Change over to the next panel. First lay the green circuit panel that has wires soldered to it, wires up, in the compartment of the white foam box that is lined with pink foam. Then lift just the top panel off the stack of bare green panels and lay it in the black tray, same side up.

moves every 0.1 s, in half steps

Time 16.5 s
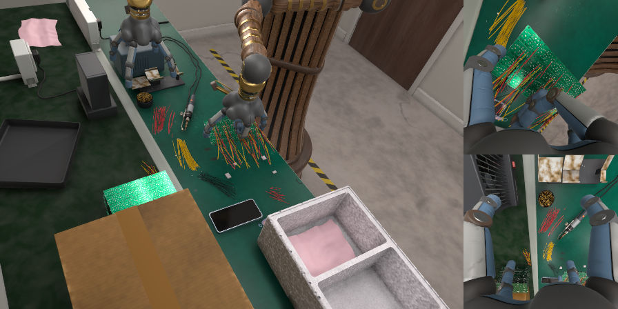C547 R451680505500600500597500475196t500390679i609500679m500609679r391500679e429652597 L535702460495599515472484595000t500466617i600500681m500505643r401500681e545634553

L528476466500536500500
L529482464500536500500e509472454
L529484464500536500500e508464461
L529484467500534500500e511484457
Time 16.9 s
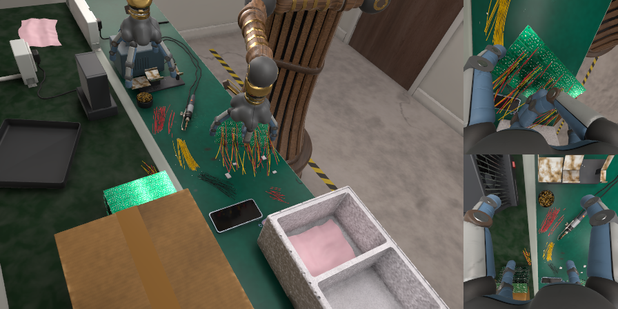C547 R450680505500600500597500475196t500390679i609500679m500609679r391500679e429652597 L541698451500599516500484599000t500466617i600500681m500505643r401500681e546629545

L529484467500534500500e512498464
L528484466499536498500e513502461
L528486466497536499500e512504464
L529488467498536501500e512498464
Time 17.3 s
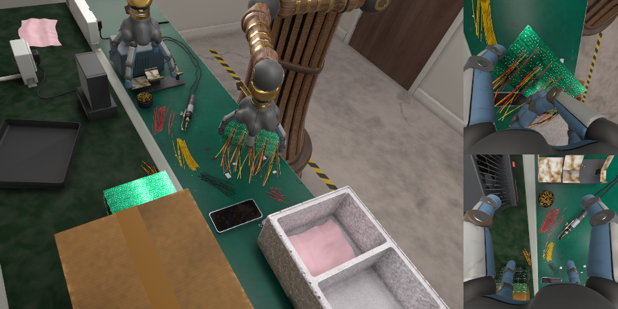C547 R450680505500600500597500475196t500390679i609500679m500609679r391500679e429652597 L547695443505599515527484595000t500466617i600500681m500505643r401500681e549629537

L529484467500534500500
L529484467500534500500
L531486466500536500500
L531486466500536500500
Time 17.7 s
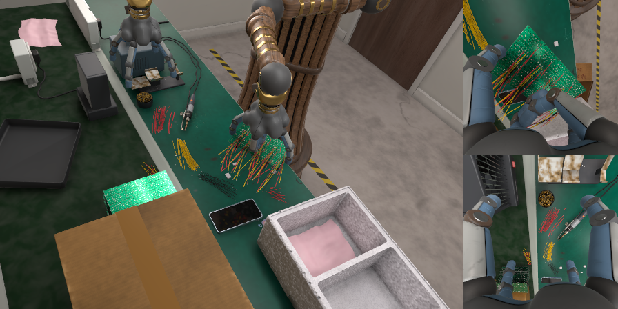C547 R450680505500600500597500475196t500390679i609500679m500609679r391500679e429652597 L553692435509599514553484583000t500466617i600500681m500505643r401500681e552628530

L528484466498536501500
L528484466498534501500
L529484467499534498500e516496469
L529486467499536498500e515494471
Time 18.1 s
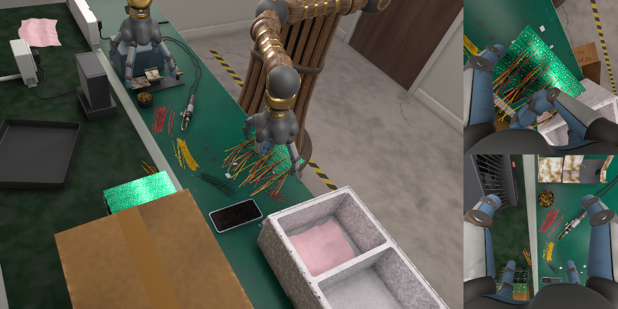C547 R450680505500600500597500475196t500390679i609500679m500609679r391500679e429652597 L559689427512599511574484566000t500466617i600500681m500505643r401500681e555628524

L529486467498536501500e514494474
L529484467498536501500
L529484467500536500500
L531486466500534500500
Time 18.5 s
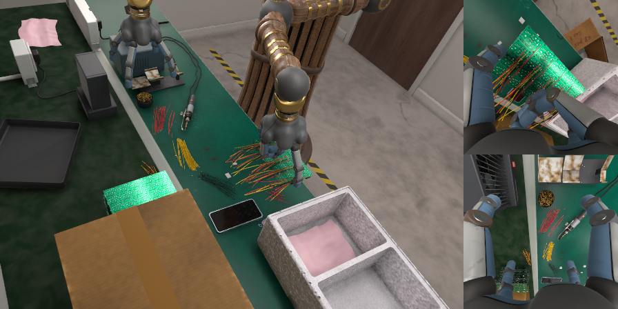C547 R450680505500600500597500475196t500390679i609500679m500609679r391500679e429652597 L565686419515599507589484542000t500466617i600500681m500505643r401500681e558626519

L531486466498534501500
L529484467498536501500
L529484467500536500500e519494474
L529484467500536500500e519490474
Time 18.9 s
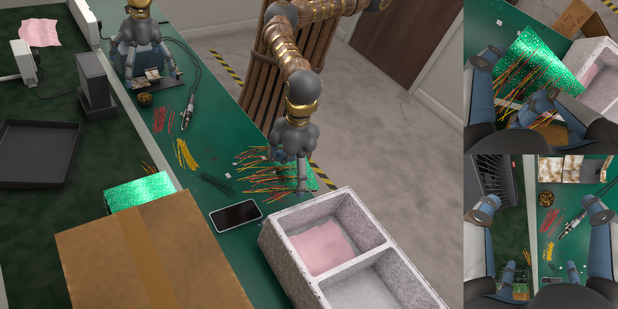C547 R450680505500600500597500475196t500390679i609500679m500609679r391500679e429652597 L571684411516599503598484516000t500466617i600500681m500505643r401500681e561625513

L531484466497536499500e517494475
L529484467497534499500e517496475
L530484469500534500500e520492473
L529486467500536500500e520492473
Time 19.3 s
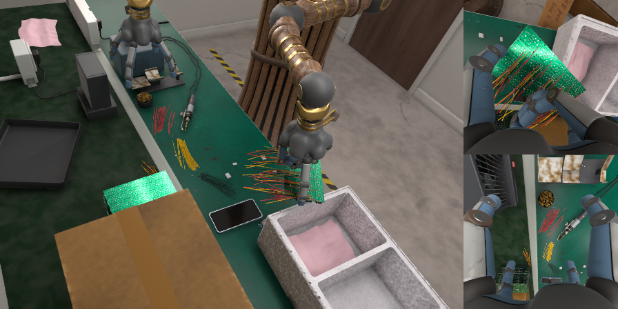C547 R451680505500600500597500475196t500390679i609500679m500609679r391500679e429652597 L578681403516599499598484488000t500466617i600500681m500505643r401500681e565624508

L529482464498536501500
L532486468498536501500
L530484469498536501500
L529484467498534501500
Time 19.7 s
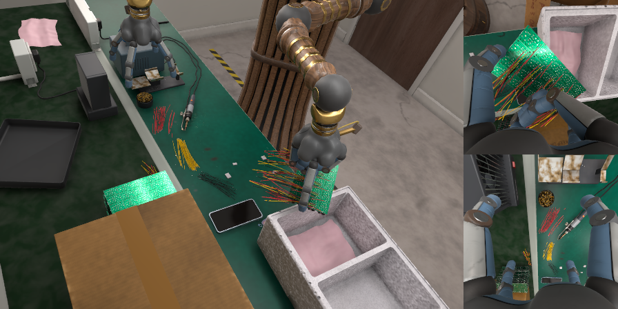C547 R450680505500600500597500475196t500390679i609500679m500609679r391500679e429652597 L584678395514599494591484461000t500466617i600500681m500505643r401500681e569622503

L529484467500534500500
L531486466499536498500
L531486466498536501500
L532486468498536501500
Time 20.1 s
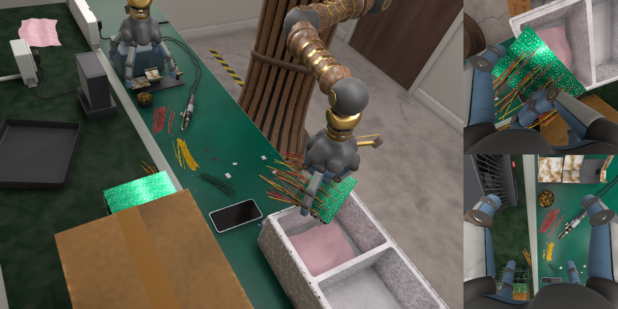C547 R450680505500600500597500475196t500390679i609500679m500609679r391500679e429652597 L590675387512599490576484437000t500466616i600500681m500505643r401500681e574620497

L532484468498536501500
L529484467500536500500
L529488467500534500500
L528504470498532501500
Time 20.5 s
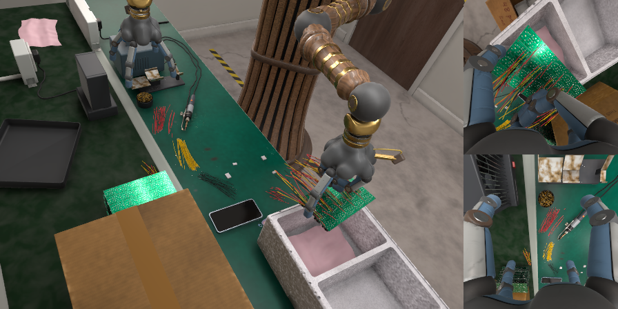C547 R450680505500600500597500475196t500390679i609500679m500609679r391500679e429652597 L596672379509599488556485418000t500466616i600500681m500505643r401500681e581618491

L524518475498528501500
L515524486498516501500
L507522496
L504514502
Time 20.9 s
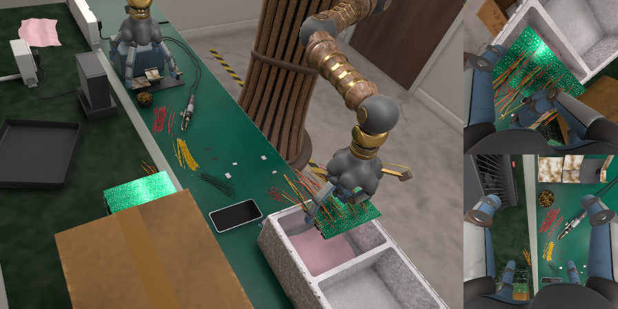C547 R451680505500600500597500475196t500390679i609500679m500609679r391500679e429652597 L599677374507599486544484412000t500466616i600500681m500505643r401500681e584621488

hold
L502498503500500500500
hold
L504500502
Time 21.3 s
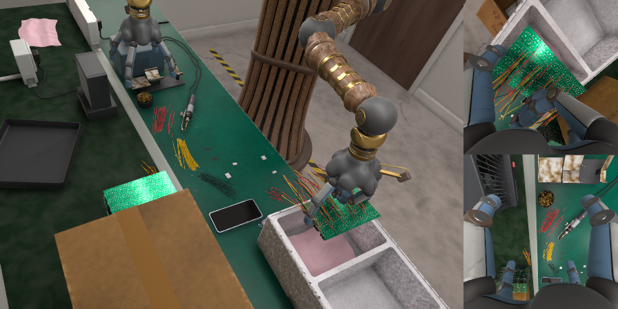C547 R450680505500600500597500475196t500390679i609500679m500609679r391500679e429652597 L599678375507599486544484412000t500466616i600500681m500505643r401500681e584621488

L503508501500502500500
L501520497
L500538496
L501554494e514526489
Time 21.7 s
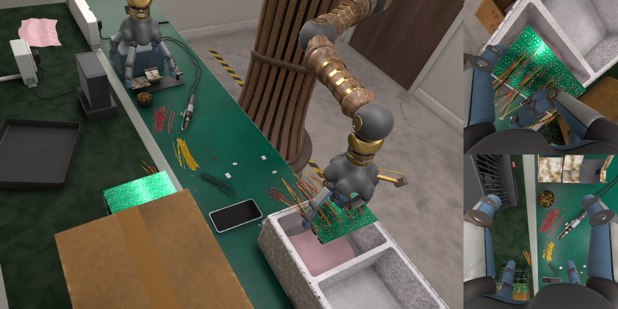C547 R450680505500600500597500475196t500390679i609500679m500609679r391500679e429652597 L598683374507599486543484411000t500466616i600500681m500505643r401500681e585624487

L505566492e515526490
L506570491
L506574491
L508572490498502501500
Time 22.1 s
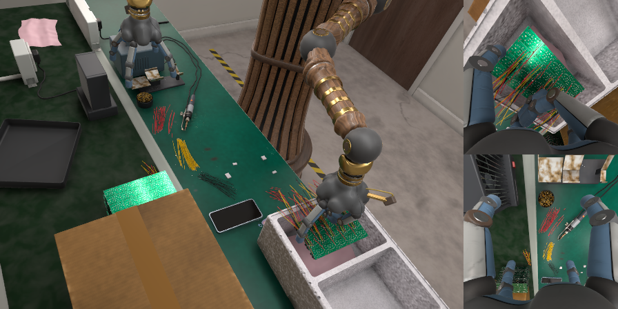C547 R450680505500600500597500475196t500390679i609500679m500609679r391500679e429652597 L599699371507599486543485411000t500466616i600500681m500505643r401500681e588631486

L508574490
L508572490
L507564493e531528482
L507550496
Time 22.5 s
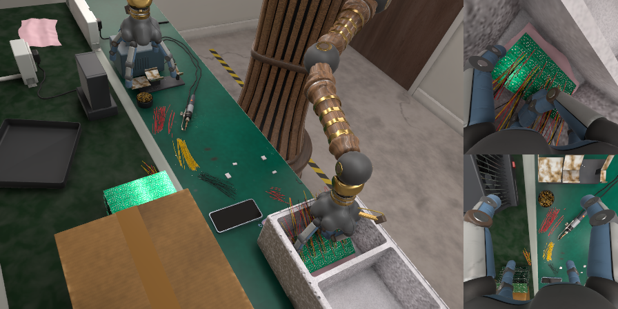C547 R450680505500600500597500475196t500390679i609500679m500609679r391500679e429652597 L600716369507599486543485411000t500466616i600500681m500505643r401500681e593639483

L503536498
L506526498
L504520500
L504522500
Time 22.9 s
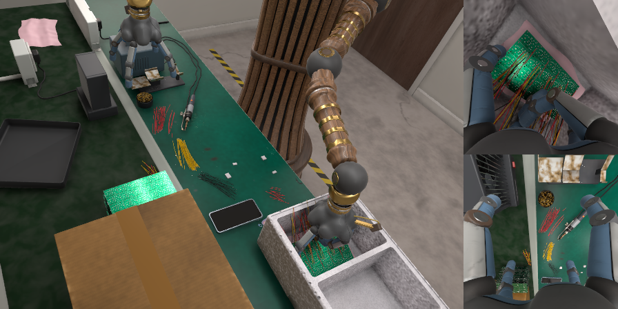C547 R450680505500600500597500475196t500390679i609500679m500609679r391500679e429652598 L601723368507599486543484411000t500466616i600500681m500505643r401500681e596643482

L503520498
L503516501
L504506502
hold
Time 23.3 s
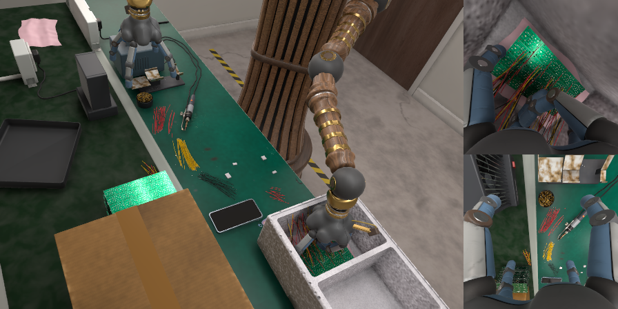C547 R451680505500600500597500475196t500390679i609500679m500609679r391500679e429652597 L601727367507599486543484411000t500466616i600500681m500505643r401500681e598645481

hold
hold
hold
Li500500501m500508488r499500501
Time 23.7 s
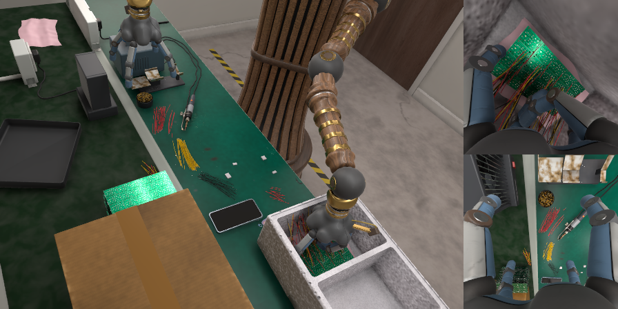C547 R450680505500600500597500475196t500390679i609500679m500609679r391500679e429652597 L601727367507599486543484411000t500466616i600500681m500505643r401500681e598645481

Li497500502r503500502
Li494500503r506500503
Li494500503r506500503
Li495500503r505500503
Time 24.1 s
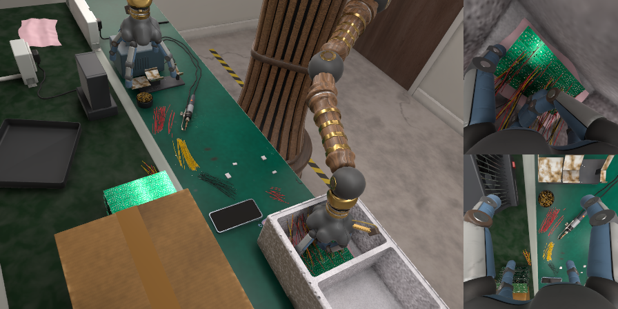C547 R450680505500600500597500475196t500390679i609500679m500609679r391500679e429652597 L601727367507599486543484411000t500466616i601500683m500505642r399500683e598645481

Li498500502r502500502
hold
hold
Li508500496r493500496
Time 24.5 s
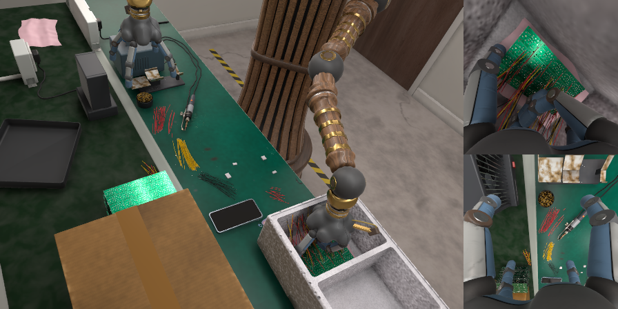C547 R450680505500600500597500475196t500390679i609500679m500609679r391500679e429652597 L601726367507599486543484411000t500466616i601500684m500505642r399500684e598644481

Li506500497r494500497
Li507500496r494500496
Li504500498r496500498
hold
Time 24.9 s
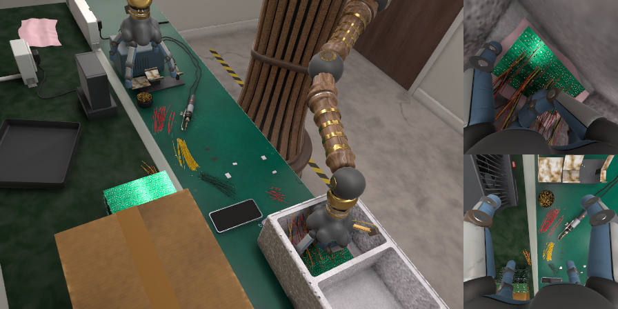C547 R450680505500600500597500475196t500390679i609500679m500609679r391500679e429652597 L601727367507599486543484411000t500466616i608500680m500505642r392500680e598645481

Lr498500499
hold
L502498503
hold
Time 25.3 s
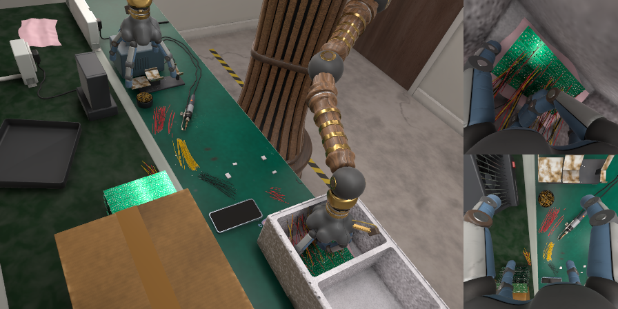C547 R450680505500600500597500475196t500390679i609500679m500609679r391500679e429652597 L601727367507599486543484411000t500466616i609500680m500505642r391500679e598645481

hold
L502488503
L502476506
L499458510
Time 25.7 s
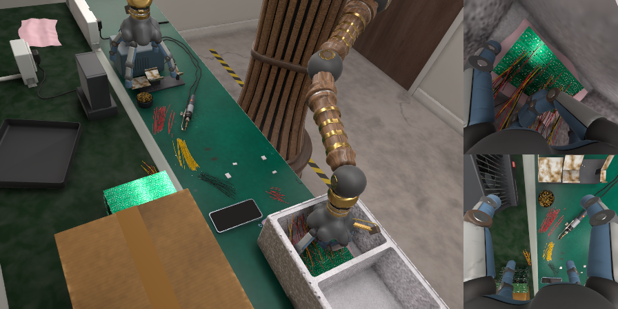C547 R450680505500600500597500475196t500390679i609500679m500609679r391500679e429652597 L601724367507599486543484411000t500466616i609500680m500505642r391500679e596644482

L496440512e483468504
L494420513
L496410517
L496408517
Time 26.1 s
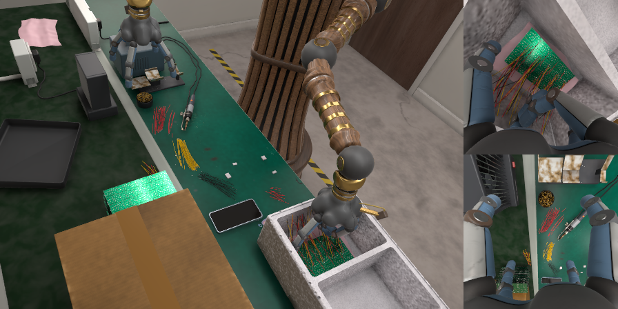C547 R450680505500600500597500475196t500390679i609500679m500609679r391500679e429652597 L599708370506599485543484411000t500466616i609500680m500505642r390500679e589636485

L495408515
L496408517e492452498
L498410515e494450499
L497418514e500458496
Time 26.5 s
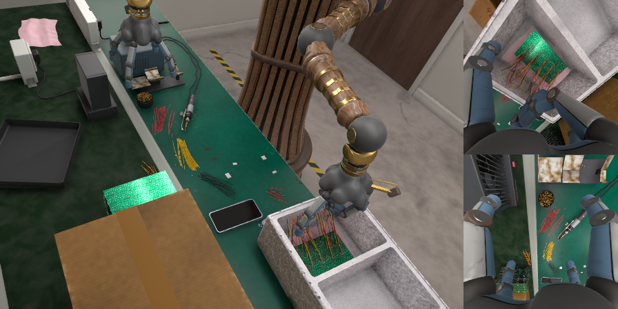C547 R450680505500600500597500475196t500390679i609500679m500609679r391500679e429652597 L598688373506599485543484411000t500466616i609500680m500505642r390500679e585626488

L498434511e502470496
L498454508e506476494
L502474506
L502486503
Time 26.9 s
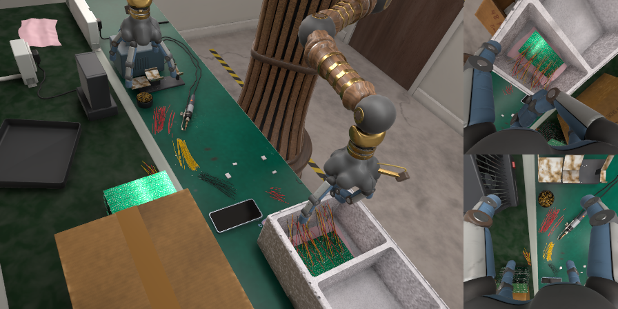C547 R450680505500600500597500475196t500390679i609500679m500609679r391500679e429652597 L597677375507599485543484411000t500466616i609500680m500505642r390500679e584620489

L502496503
hold
hold
hold
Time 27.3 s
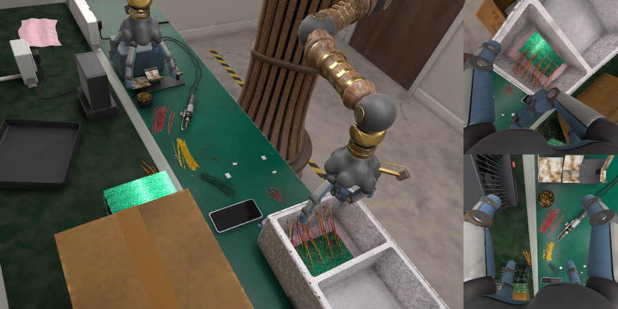C547 R450680505500600500597500475196t500390679i609500679m500609679r391500679e429652597 L597677375507599486543484411000t500466616i609500680m500505642r390500679e584620489

hold
Rt500503500i504500498m500494501r496500498
Rt500526508m500483505
Rt500526508m500483505
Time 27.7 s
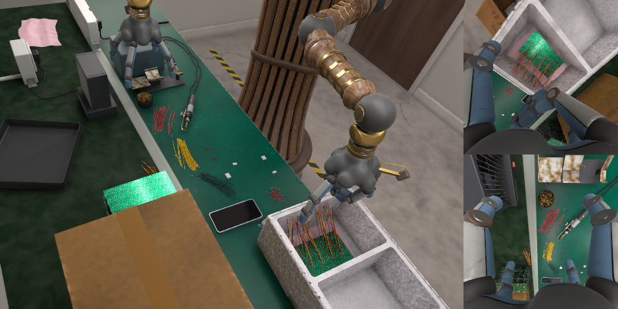C547 R450680505500600500597500475184t500399682i612500678m500602681r388500678e429652597 L597677375507599486543484411000t500466616i609500680m500505642r390500679e584620489

Rt500527506i501500500m500483504r499500500
Rt500530502m500483503
Rt500534497m500483502
Rt500534494m500483501
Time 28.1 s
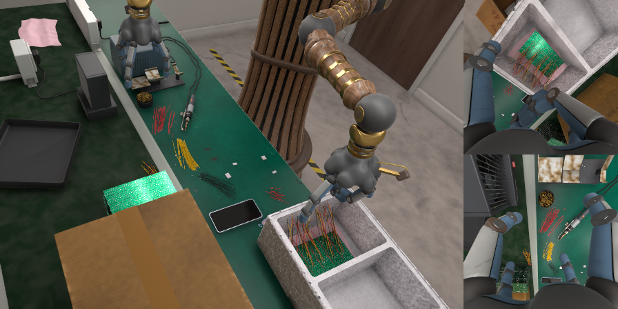C547 R450680505500600500597500475120t500441687i613500677m500580686r387500677e429652597 L597677375507599486543484411000t500466616i609500680m500505642r390500679e584620489

Rt500533490m500483500
Rt500531487m500483500
Rt500529484m500483499
Rt500526482m500483498
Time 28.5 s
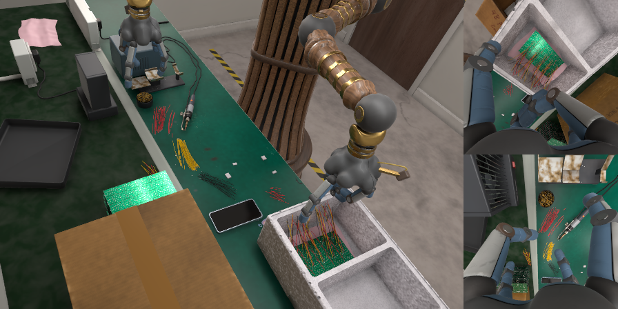C547 R450680505500600500597500475056t500484671i613500678m500559686r387500678e429652597 L597677375507599486543484411000t500466616i609500680m500505642r390500679e584620489

Rt500520486m500483497
Rt500515491m500484496
Rt500513493m500484496
R504496502t500513492m500484495
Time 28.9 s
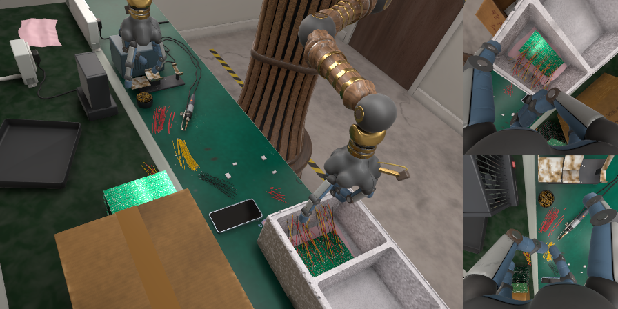C547 R450680505500600500597500475012t500507656i613500678m500539681r387500678e429652597 L597677375507599486543484411000t500466616i609500680m500505642r390500679e584620489

R505496504t500514490m500485494
Rt500514486m500485494
Rt500513481m500485493
Rt500513477m500486492
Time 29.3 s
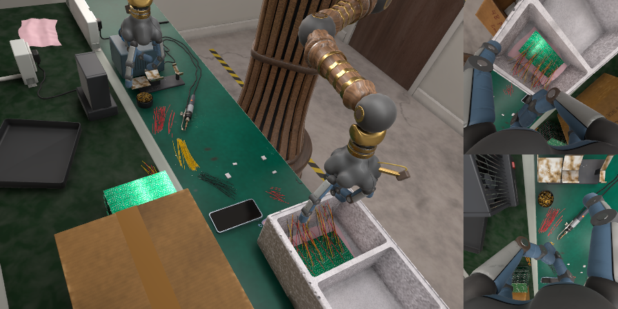C547 R451680505500600500597500475000t500526638i613500678m500520674r387500678e429652598 L597677375507599486543484411000t500466616i609500680m500505642r390500679e584620489

Rm500486492
R504496495m500487491e497490492
R506496484499504498500t500501497m500487491e496480486
R508494464500508496500t500500498m500488490e493462474
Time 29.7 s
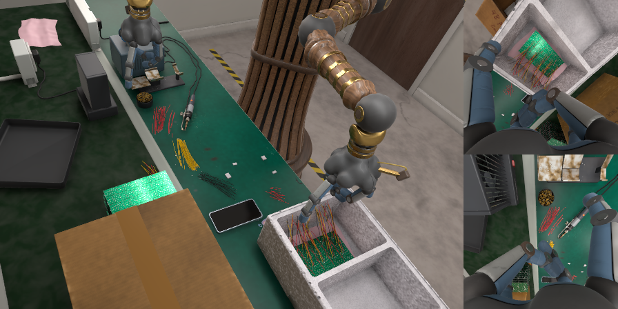C547 R451680503501600500597499474000t500534623i613500678m500505665r387500678e429650597 L597677375507599486543484411000t500466616i609500680m500505642r390500679e584620489

R512494440498512494500m500488490e491442460
R516492421496516493500t500501499m500488490e493424448
R519490407495520492500t500501499m500489489e497414440
R517490401494522490500t500501499m500489489e505428433
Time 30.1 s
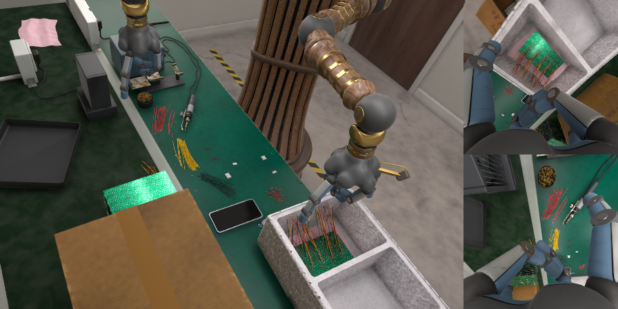C547 R454679486506600499593494463000t500533621i613500678m500499658r387500678e427633586 L597677375507599486543484411000t500466616i609500680m500505642r390500679e584620489

R516490399494522490500m500489489e514466425
R519490400492520491500m500490489e522502419
R519490400492520491500t500501500m500490489e525504420
R519492400492522491500m500490489e528500421
